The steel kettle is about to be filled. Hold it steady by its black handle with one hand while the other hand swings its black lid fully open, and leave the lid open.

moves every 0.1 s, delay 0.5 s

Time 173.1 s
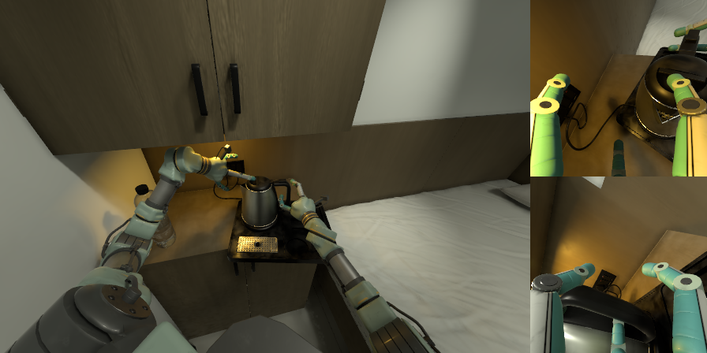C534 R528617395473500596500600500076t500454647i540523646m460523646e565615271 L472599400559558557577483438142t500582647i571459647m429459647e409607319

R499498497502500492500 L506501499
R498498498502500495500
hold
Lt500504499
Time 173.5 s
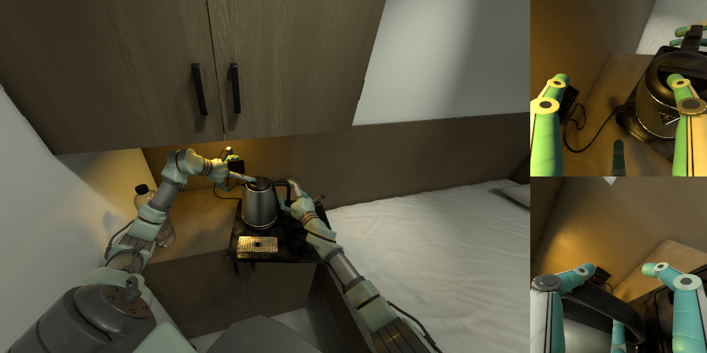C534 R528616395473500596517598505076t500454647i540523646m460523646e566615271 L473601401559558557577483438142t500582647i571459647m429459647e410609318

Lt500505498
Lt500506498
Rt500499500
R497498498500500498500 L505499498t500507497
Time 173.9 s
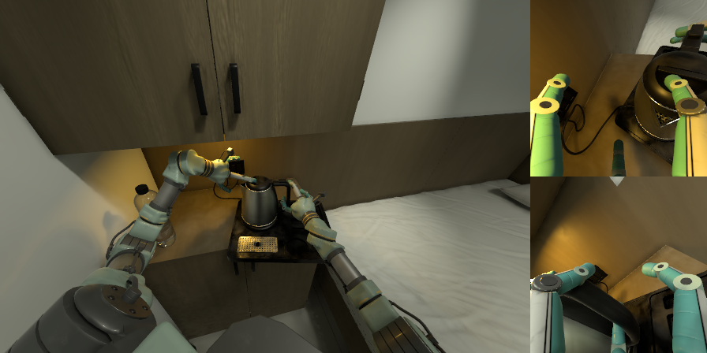C534 R528616395473500596525597507076t500454647i540523646m460523646e567615271 L473601401559558557576483438142t500579648i571459647m429459647e411609319

R496498497 L507499498t500507497
R495498497501500496500 L509499497t500508497
R494498497 L509498497500498499500
R493497497502499495500 L508498497499497498500t500509497
R492497497502499495500m501501500 L507497496497496498500t500511496
R491497497502499493500m502501501 L506496496496495497500t500512495
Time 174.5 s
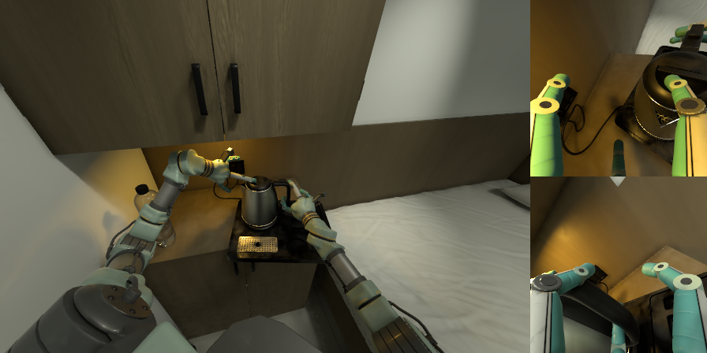C534 R528616395473500596525596507077t500453647i540523646m460523646e566615271 L474601401559558557576483438142t500579648i571459647m429459647e411609319

R491497497502499493500 L505495495495494496500t500514494
R490497497502499492500 L505494495495493494500t500515494
R490497497502500492500t500497500m506502500 L505493494494492493500t500517493
R490497496502500491500t500496501m509502500 L505492494495493493500t500519492e503500502
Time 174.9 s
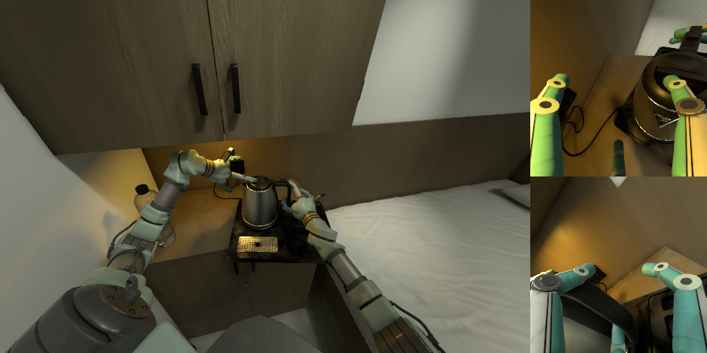C534 R529616395473500596527596508077t500454646i540523646m459523646e567615271 L475601401559557557576482438142t500577648i571459647m429459647e412610319

R490497496502499491500t500495501m511501500 L505491494495493494500t500520491e500497502
R490498495502499491500t500494501m513501500 L505490495496494495500t500522490e499496503
R490499496t500494501m516503500 Lt500524490e502497503
Rt500493500m517504499 Lt500525489
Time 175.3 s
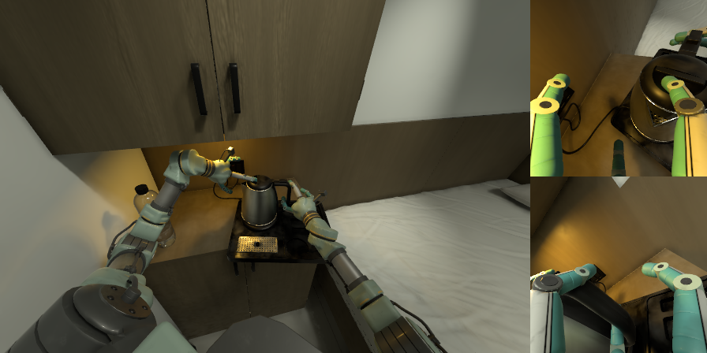C534 R529616395473500596530595509078t500456646i540523646m454522647e567615271 L475601400559558556578478441142t500575649i571459647m429459647e411610319

Rm519505499 Lt500526488
Rm520506499 Lt500527487
Rt500493501m520507499 Lt500528486
Rm521507499 Lt500528486
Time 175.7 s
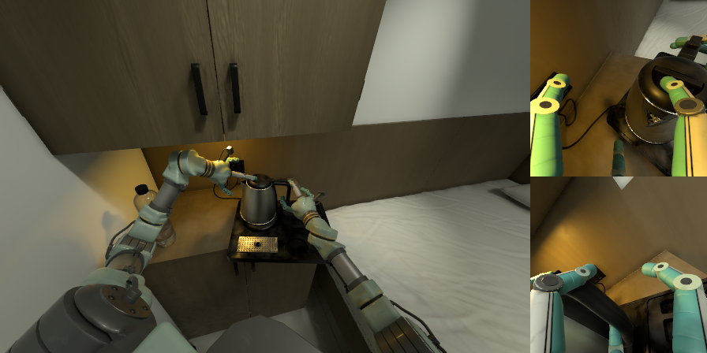C534 R529615395473499596531595510080t500456647i540523646m451520647e567615271 L475601398558559556580472447142t500574649i571459647m429459647e410609318

R489500496502499489500m520507499 L506492498t500528486
R489499497502499489500 L507493498
Rm516506499 L508494499
L508494499
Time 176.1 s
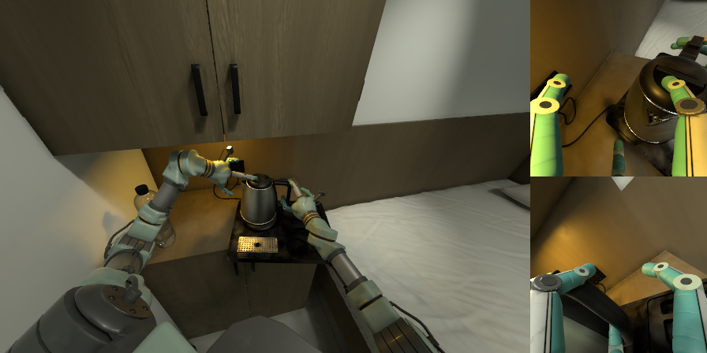C534 R529615395474499596530595510079t500455646i540523646m453519646e567615270 L474601398558559556580471448142t500576648i571459647m429459647e410609318

Rt500494500 Lt500530485
Lt500531485
Rm517506498
Rm517507498 Lt500532484
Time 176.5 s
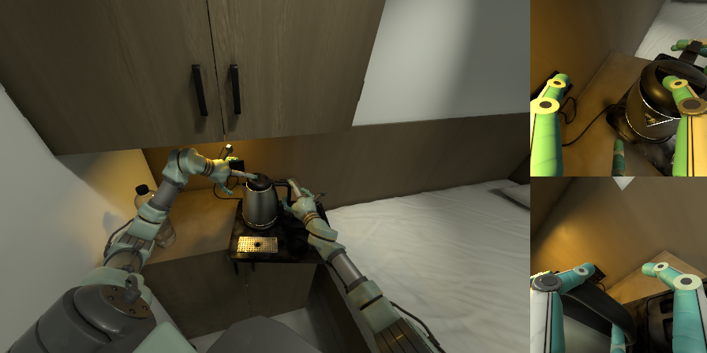C534 R529615395474499596532594510077t500453647i540523646m459522646e567615271 L474600398558559556580471448142t500576647i571459647m429459647e410608319

R490501497501499493500 L504498499t500533483
R491502498500499498500 L498502500502499497500t500534482
R492503498498499504500m517507499 L493503500t500534482
R494503499497499510500 L492501498502500497500t500533482
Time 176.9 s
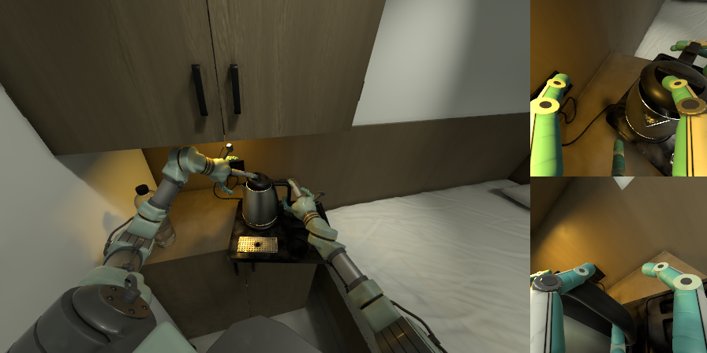C534 R529615395473499596532594509077t500454647i540523646m459522646e568615271 L474599399558560556581470449142t500576648i571459647m429459647e410607320

R497503499495500515500m512506499 L491498495502499495500
R500503499494500519500m508506499 L490496492502497492500
R502501499493500521500t500503500i496498501m498495501 L487499491503494488500t500509494
R504501498493500523500t500504500m492492501 L485503490504492485500t500482512
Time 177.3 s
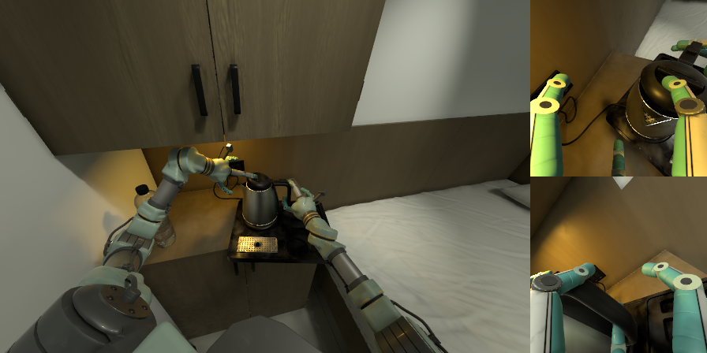C534 R529615395473500596530595509076t500453647i540523646m461523646e567614271 L474600399557560556581471449142t500577648i571459647m429459647e409607319

R503500497494500522500t500505500i496498500m491492501 L485505491505491484500t500475515
R501500495495500520500t500505500i495498500 L485507491505491484500t500478512
R498499492495500518500t500505500i495498500 L486507493505493487500e518533475
R495498490495500517500t500505500i496498500 L487506494
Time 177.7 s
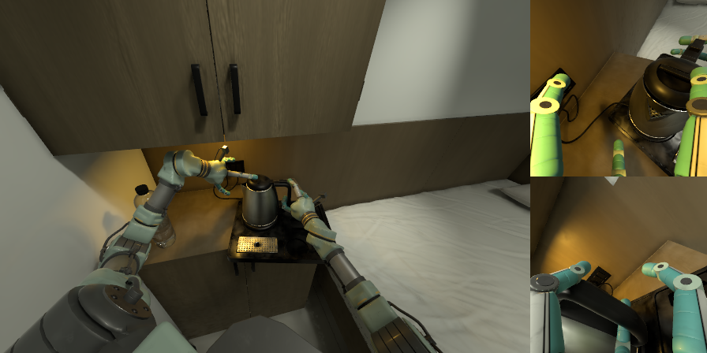C534 R527617395472500596514599504076t500448647i540523646m474529645e566615271 L471600398558557558580469449142t500607632i571459647m429459647e408610316

R495497489495500517500t500505500i496497500 L489504496
R494497489495500517500t500505500i496497500 L490504496
R494497489495500518500t500505500i496497500 L492504497
R494498490495500517500t500505500i496498500 L494504498
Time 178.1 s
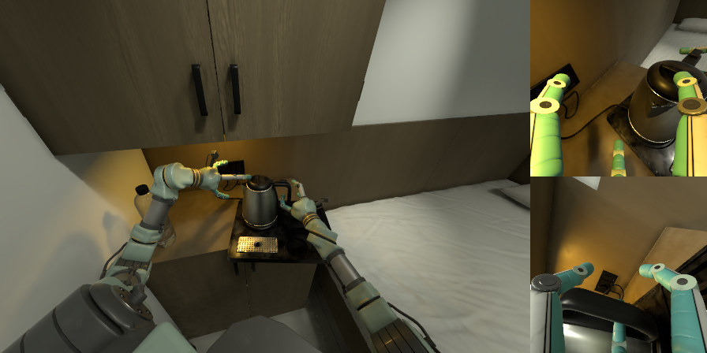C534 R528617395472500596489599497070t500453647i536521647m466521647e565616271 L466602396561544566579458455142t500586645i571459647m429459647e411621307

R495497491496500515500t500506500i495498500 L495504498
R497498493497500511500t500506500i496498500m499500500 L497504499
R498498494498500508500t500506500i496497500 L499504498
Rt500506500i496497500 L500503499
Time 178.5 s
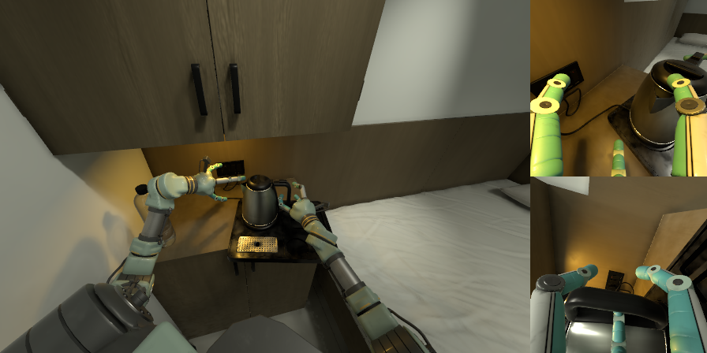C534 R527617392472500596471595491062t500459647i531518647m466520646e565618269 L462603395562538569577454456142t500582647i571459647m429459647e413626302

Rt500506500i496497500 L500502498
Rt500506500i495498500 L500501498
Rt500506500i495498500 L500501498
Rt500506500i495498500
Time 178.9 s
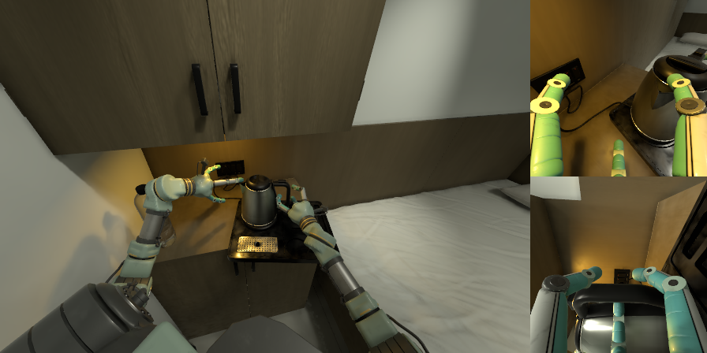C534 R525617390472500596455588487054t500465647i526515647m465521647e565621267 L460605395562538569577454456142t500582647i571459647m429459647e413627300

Rt500506500i495497500
Rt500506500i495497500
Rt500506500i495497500
Rt500506499i494497499
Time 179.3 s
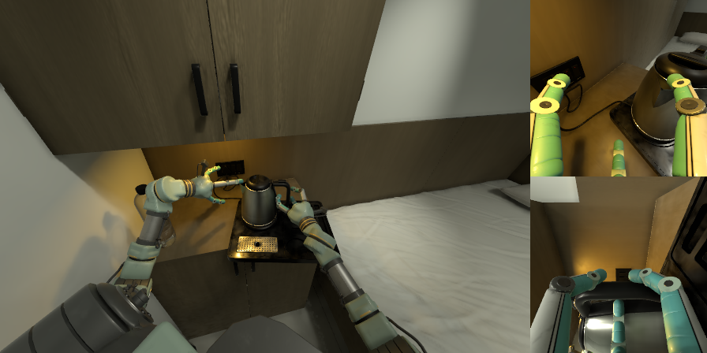C534 R525617389472500596452586486046t500473647i522512647m465520646e564621266 L460607395562538569577454456142t500582647i571459647m429459647e413627300

Rt500501499i494497499
Ri494497499
Ri494498499
Ri494498499
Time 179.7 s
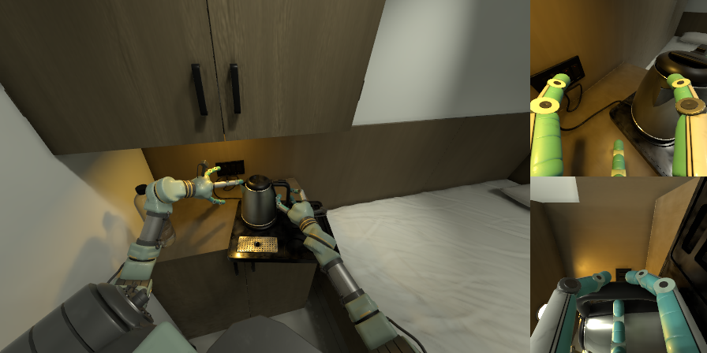C534 R525617389472500596452586486038t500480647i517509647m465520646e564621266 L460607395562538569577454456142t500582647i571459647m429459647e413627299

Rt500499501i495498500
Ri495498500
Ri495498499
Rt500503499i495498498m503498500
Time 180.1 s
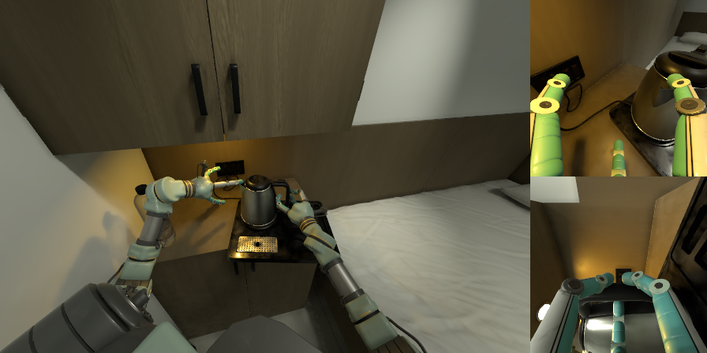C534 R525617389472500596452587486032t500483646i513506647m465520646e564621266 L460607395562538569577454456142t500582647i571459647m429459647e413627299

Rt500508497i491496494m509494498
Rt500511495i487493491m515491496
Rt500510496i487494492m514492496
Ri491495495m508496498
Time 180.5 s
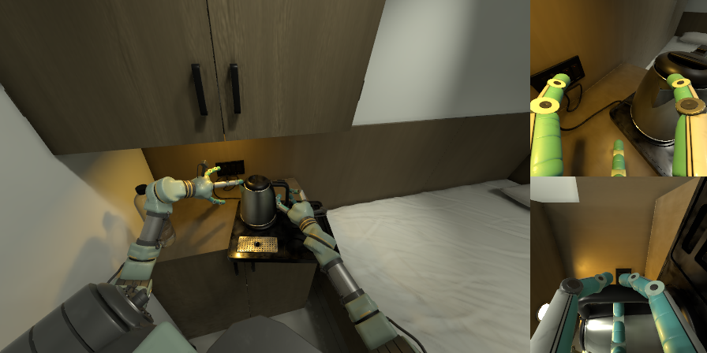C534 R525617389472500596452587486029t500482647i509504647m465520646e564621266 L460607395562538569577454456142t500582647i571459647m429459647e413627299

Rt500500501i500499501m495503502
Rt500500501i499499501
Rm495503502
Rt500502500i498498499
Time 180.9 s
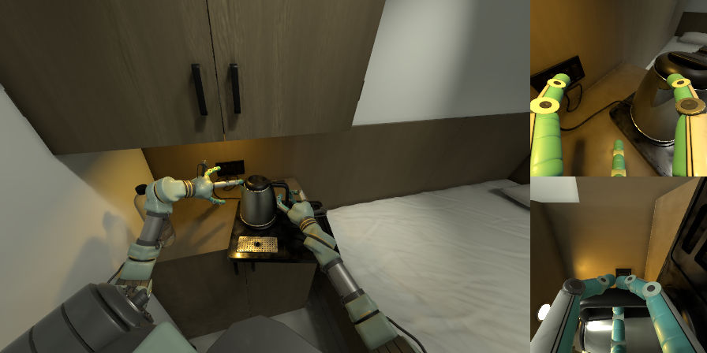C534 R525617389472500596452587486015t500488645i503501644m472516645e564621266 L460607395562538569577454456142t500582647i571459647m429459647e413627299

hold
Rt500503501i502500501m502499501
Rt500504500
Rt500505500i502500501
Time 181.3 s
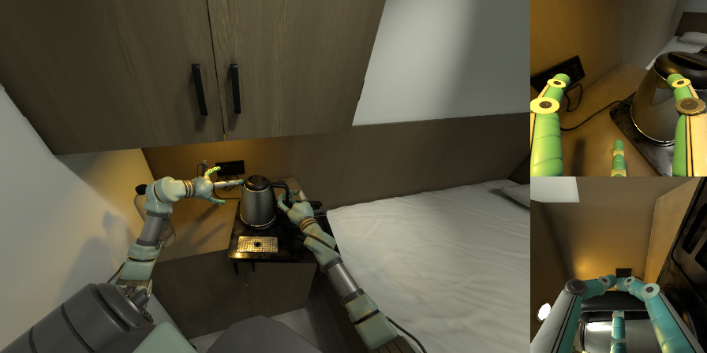C534 R525617389472500596452587486013t500488645i501502645m475514645e564621266 L460607395562538569577454456142t500582647i571459647m429459647e413627299

Rt500506499m503498500
Rt500506499m504498500
Rt500505499m504498500
Rm504498500
Rt500494499i510503499m509494500
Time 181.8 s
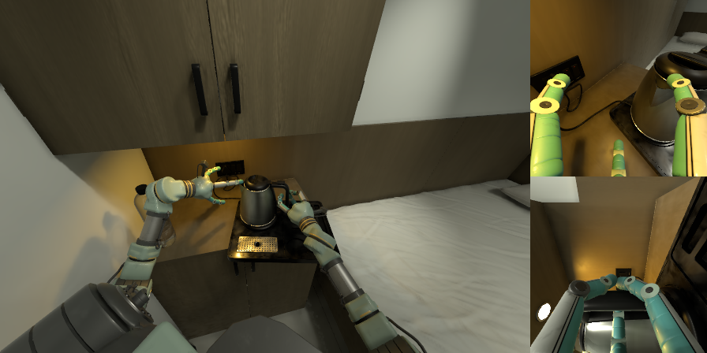C534 R525617389472500596452587486013t500490647i503503646m475515646e564621266 L460607395562538569577454456142t500582647i571459647m429459647e413627299

Rt500489498i517507499m501499500 L499499500
Rt500478499i523510500m492504500 L499499501
Rt500480500i518509501m489506500
Rm491505500 L500498500
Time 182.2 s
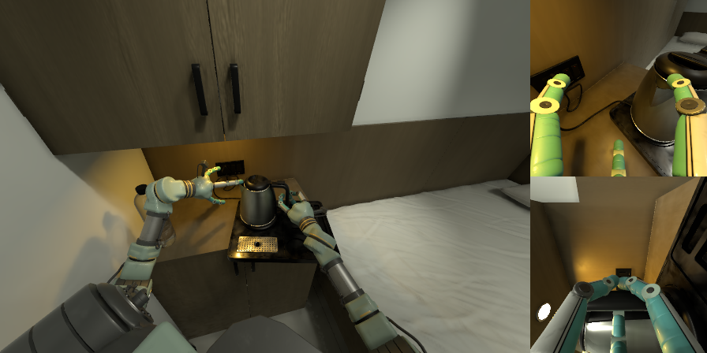C534 R525617389472500596452587486010t500493648i503505647m478513646e564621266 L460607395562538569577454456142t500582647i571459647m429459647e413627299

Rm496502500e504495504
Rm500501500e508493505
Rm501500500e510491506
Re510491506
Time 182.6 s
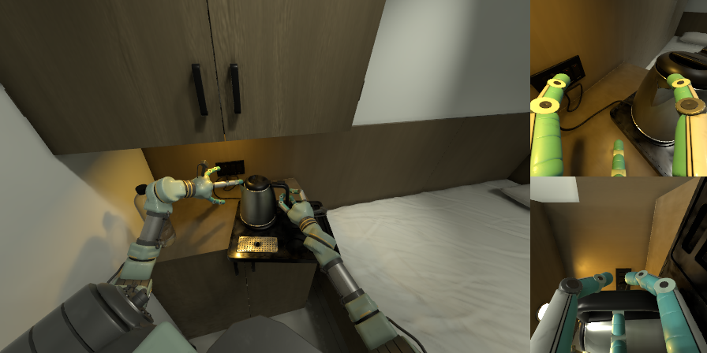C534 R525617389472500596452587486031t500477646i520512646m478513647e564621266 L460607395562538569577454456142t500582647i571459647m429459647e413627299

R500499498500501500500e508492505 L500498499
R499498494500502500500e504497502 L499498500
R497498491500504500500e499504497 L498498501
R495498487500506500500e493509493 L497498502
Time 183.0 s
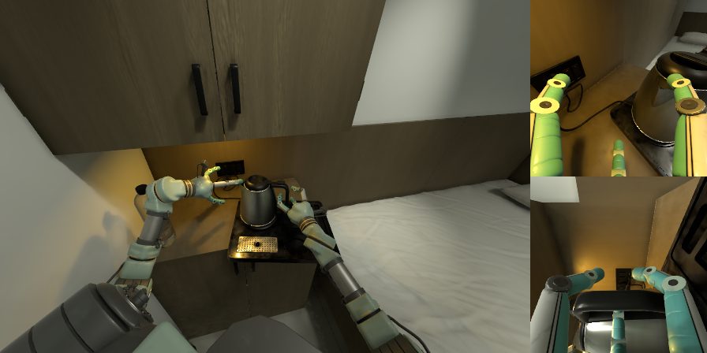C534 R525617389472500596452587486047t500468647i527515647m472516647e565621266 L460607395562538569577454456142t500582647i571459647m429459647e413627300

R495499486500506500500e489512492 L497498503
R496498488500506500500e489510493 L497498503
R498498491t500505500i495497500m504497500 L498498503
hold
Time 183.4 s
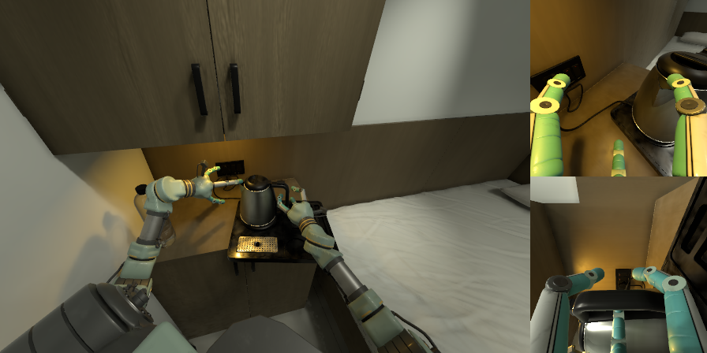C534 R525617389473500596452587486047t500468647i527515647m473516647e569619267 L460607396562538569577454456142t500582647i571459647m429459647e413627300

R500498497t500505500i495497500m504497500
Rt500505500i495497500m505497500
Rt500505500i495497500m505498500
R500498498t500505500i495497500m505498500
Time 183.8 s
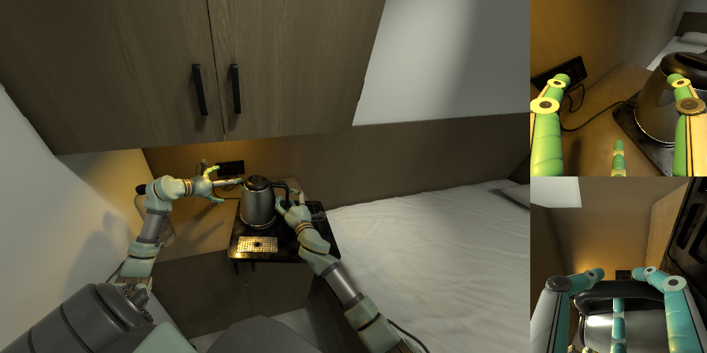C534 R523617385480501598451587489047t500468647i527515647m473516647e567622265 L459607397562538569577454456142t500582647i571459647m429459647e413627300

Rt500505500i494497499m505497500
Rt500505500i494497499m505497500
Rt500499500i493498499m505497500
Rt500498500i494498500m505497500 L500498499500500499500
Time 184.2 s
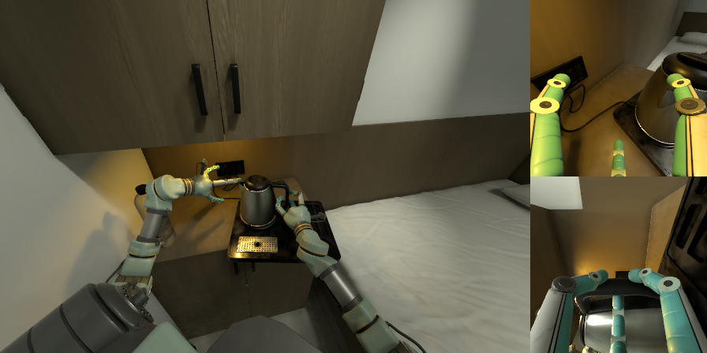C534 R523617385481501598451587490034t500475647i522512647m478512647e566623264 L458607398562538569577454456142t500582647i571459647m429459647e413626301

Ri494498499m501500499
Ri493498499m500500499
Ri492498499
Ri492498499
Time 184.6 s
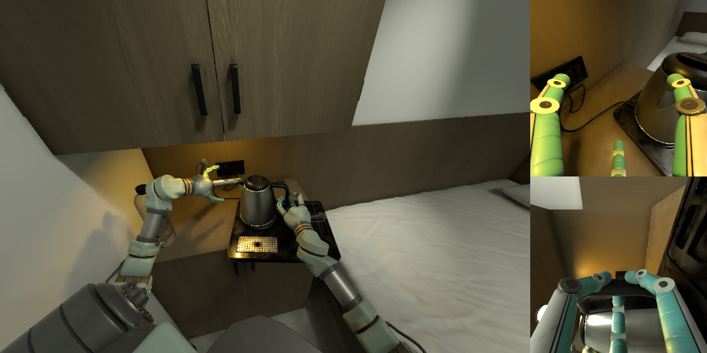C534 R523617385481501598451587490023t500480647i517509647m483510647e566623264 L458607398562538569577454456142t500582647i571459647m429459647e413626301

Ri492498499
Ri491497498
Ri490497498
Rt500502499i493499497m503498498
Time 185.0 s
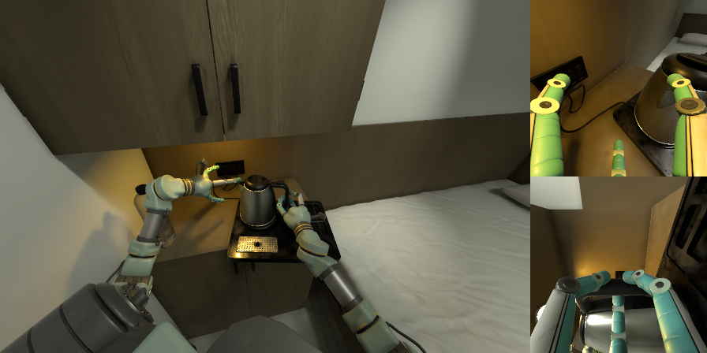C534 R523617385481501598451587490023t500478647i515506648m483510647e566623264 L458607398562537569577453456142t500582647i571459647m429459647e413626301

Rt500506498i489497494m509495496
Rt500510496i484495490m514492493
Rt500510496i483494490m516491492
hold
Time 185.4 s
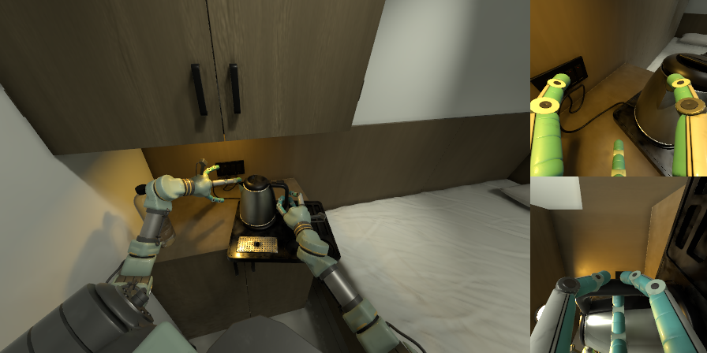C534 R523617385481501598451587490021t500478647i513504649m482510647e566623264 L458607398562537569577453456142t500582647i571459647m429459647e413626301

Ri486499494m516491492
Ri487501494
Ri487502495
Rm515491492
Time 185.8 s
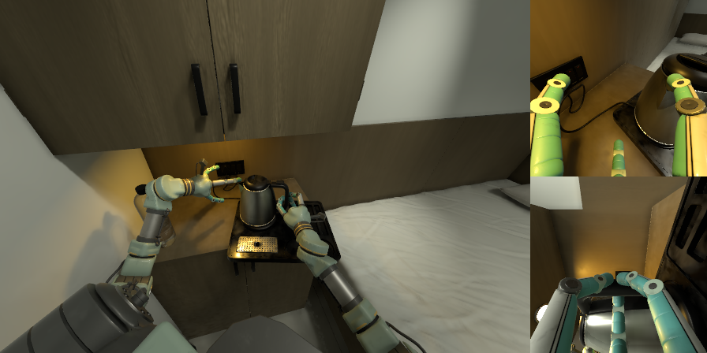C534 R523617385481501598451587490013t500484645i509499645m484509647e566623264 L458607398562537569577453456142t500582647i571459647m429459647e413626301

hold
Ri486503494
hold
L501500497501499500500
L502502496501498500500
Ri486504495m515490492 L503504496500497500500
L504505496500498500500
L505504497
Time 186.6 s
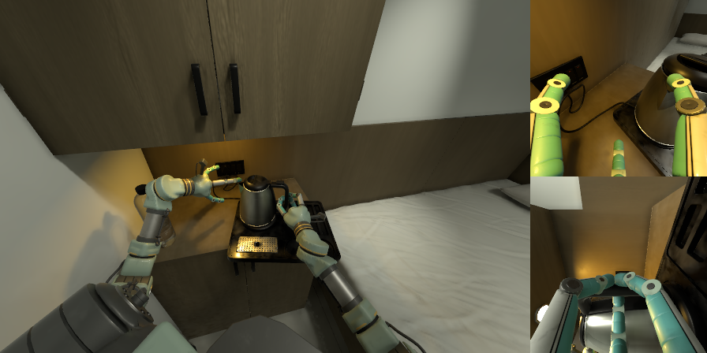C534 R523617385481501598451586490011t500485644i507497645m484509647e566623264 L458607398562537569577453456142t500582647i571459647m429459647e413626301

Ri486505494m515489491 L506502497
L507498498
Ri486506495 L506495498
Rt500503499 L506491498501500500500
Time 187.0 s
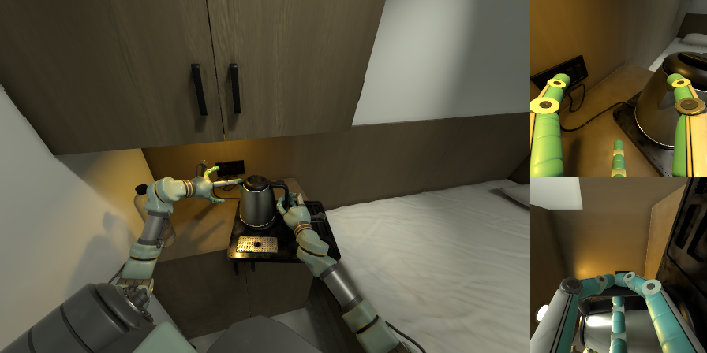C534 R523617385481501598451586490011t500486644i507497645m484509647e566623264 L459608397561537570578453458142t500582647i571459647m429459647e414628300

L505487499502500498500e507500506
Ri485507495 L506482499503500497500e509501507
L506479499504500496500
L508475499505500497500t500503499
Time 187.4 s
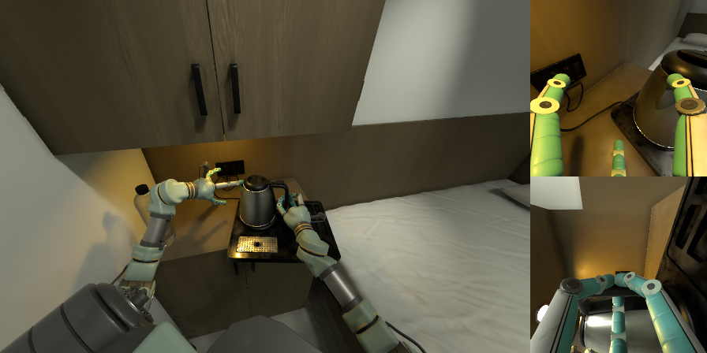C534 R523617385481501598451587490011t500486644i507497645m484509647e566623264 L461609397560537571578454458142t500582647i571459647m429459647e415629299

L510471500507501497500t500504498
L514466501510501498500
L518464502513502499500t500505498
Ri486507495m515488490 L523462502516502501500e518500515
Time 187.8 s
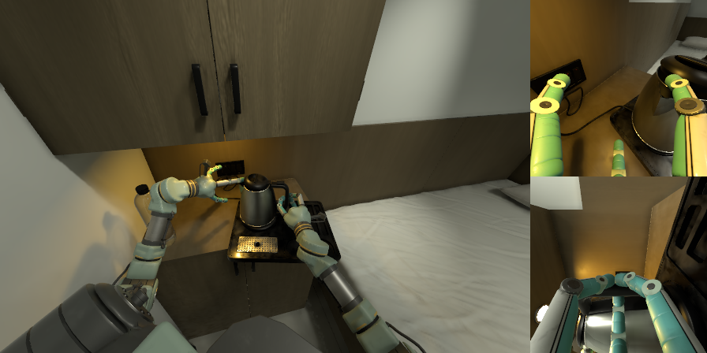C534 R524617385481501598451587490011t500486644i507498645m484510647e566623264 L462606397561534571577453457142t500580648i571459647m429459647e416629300

L526463502518502501500
L529466501518502501500
L529470500518502501500
L528476499515501501500t500499500
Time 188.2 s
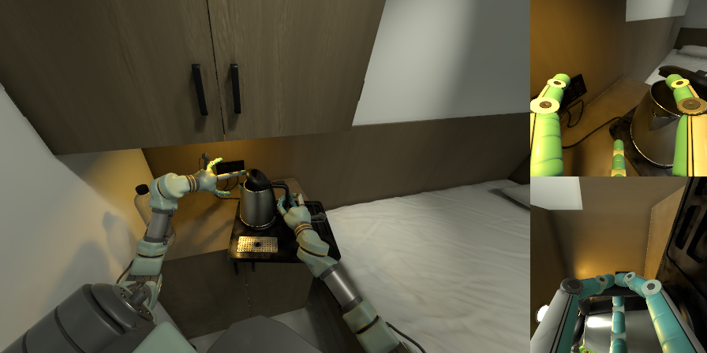C534 R524617385481501598451587490011t500486644i507498645m484509647e566623264 L465597398563527573575454453142t500581647i571459647m429459647e418628303

L525481499512501500500
L521486498508500500500t500498501
L517490498
L513494497502500500500
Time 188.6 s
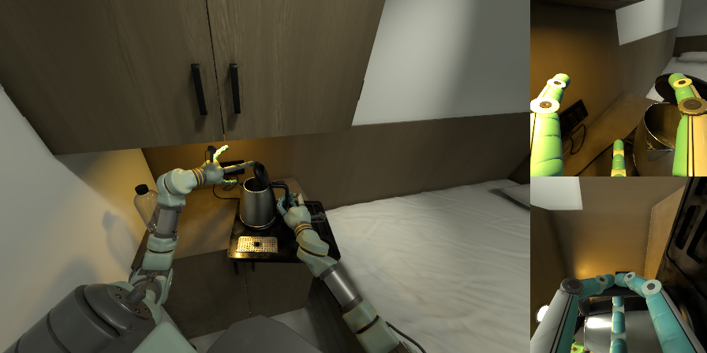C534 R523617385481501598451587490011t500486644i507498645m484509646e566623264 L473585399564513575574464443142t500584646i571459647m429459647e423628307

L509496498
L505496498
L501495498e505499503
L497495498
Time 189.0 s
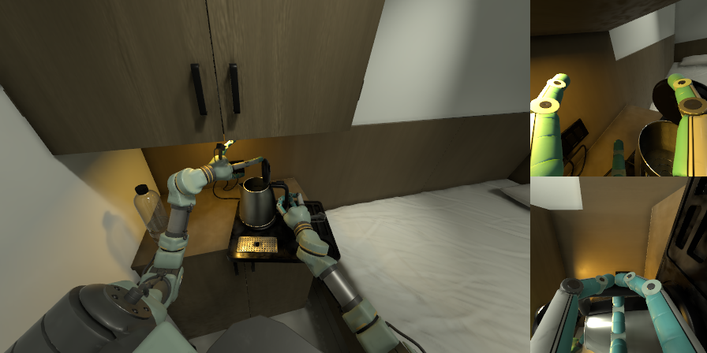C534 R523617385481501598451587490011t500486644i507498645m484509646e566623264 L480580399565505576574471439142t500583646i571459647m429459647e430629309

Rt499503499i487507496m516487490 L494495499
Rt499503499 L490497499
Rt499503499 L486500500
Rt499503499 L481505499497500500500
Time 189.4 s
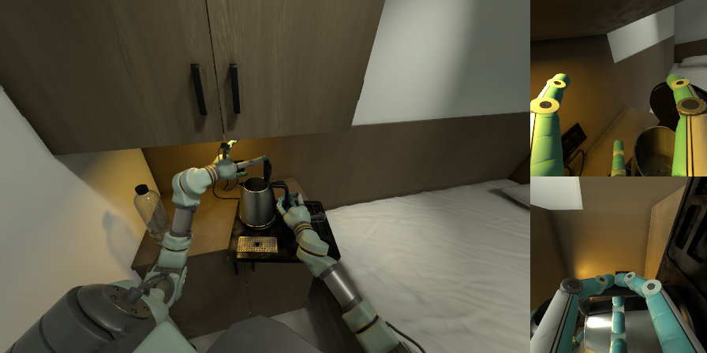C534 R523617385481501598451587490011t500486644i507498645m484509646e565623264 L483579399565503576574472438142t500582647i571459647m429459647e432630310

Rt499503498m516488490 L478511498494500500500
Rt499503498 L481511498493500500500
L487508498
L495503498497500500500
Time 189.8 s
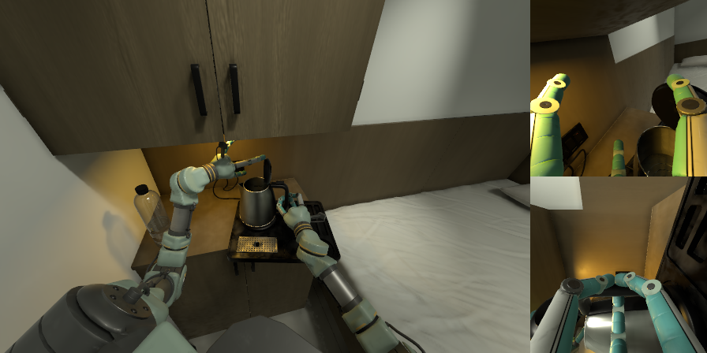C534 R523617385481501598451587490011t500486644i507498645m484509646e565623264 L481578399565503576574472438142t500582647i571459647m429459647e431629311

Rt499503499
Rt499503499
Rt499503499
Rt499502499i492504497m511491493 L499498498
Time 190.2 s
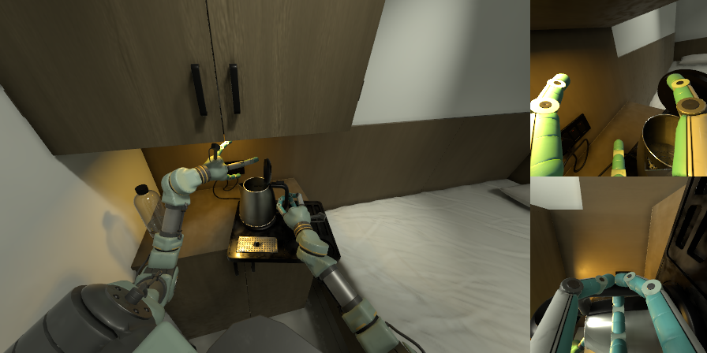C534 R523617385481501598451587490011t500486644i507498645m484509646e565623264 L475582399565508576574469440142t500582647i571459647m429459647e427629309

Rt500501500i497501500m503497499 L497500496
R500498497t500499500i501501500m499500500 L494502493
R500498496t500498500i502501500m498501500 L491506489
R500498495t500496500i503502500m497502500 L488508487e497508486
R501498493t500495500i504504500m497502499 L486509485
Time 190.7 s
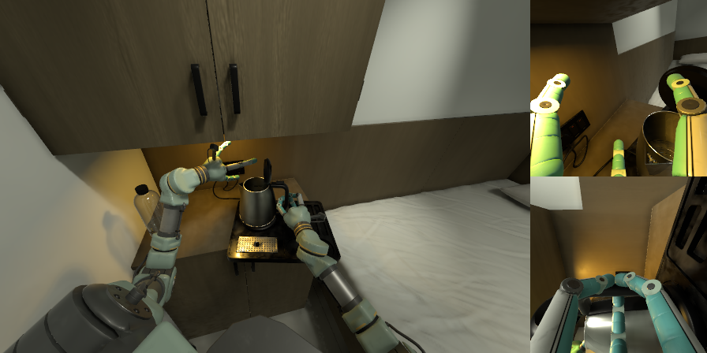C534 R523617385481501598451587490011t500486644i507498645m484509646e565623264 L474582399565509576574468441142t500582647i571459647m429459647e425628308

R502498489t500483501i520516501m490506500 L486510485
R504499483t500473501i529522499m483510500 L486510485
R505499476t500472501i529522500m479512500 L486510485
R506499469t500485501i517514501m486508500 L486510484
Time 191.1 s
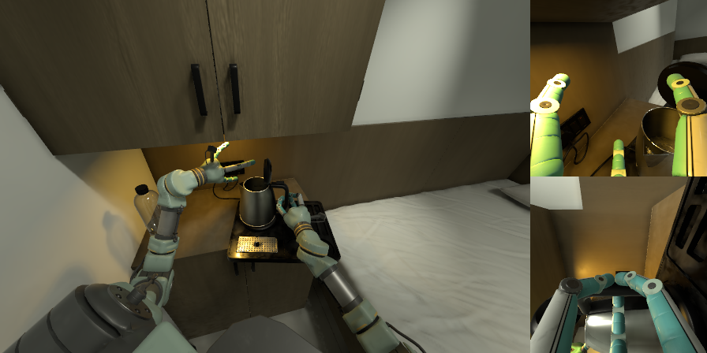C534 R523617384481501598451587490015t500484644i509498645m482510647e566623263 L472584398565509576574468441142t500582647i571459647m429459647e424629306

R505499461500500498500i507506501 L486509484
R501501449497498493500i501502501m498501500 L488508486
R496504438494495487500 L490506489
R490507431491493481500 L493504492
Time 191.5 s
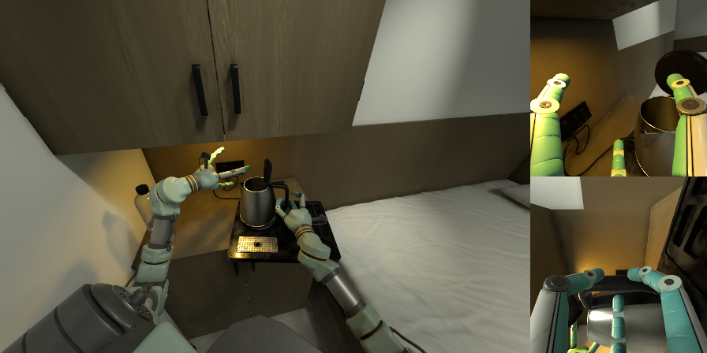C534 R524617381481501598451587490053t500463646i529513646m470517647e568625262 L468588393565509576574468440142t500582647i571459647m429459647e423632301

R487511429489492478500 L495502494
R483515430488491475500 L497501496
R481523434487490474500
R478535444488490474500
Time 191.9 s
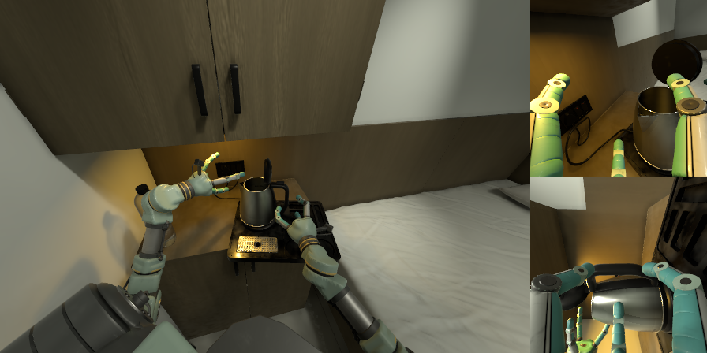C534 R525617369480503598454588488077t500453647i541523647m460523647e574629255 L464591389565509576574468440142t500582647i571459647m429459647e420634295

R478545457489491476500e500503496
R480547472491493481500
R484542484493495486500
R489532492495497490500
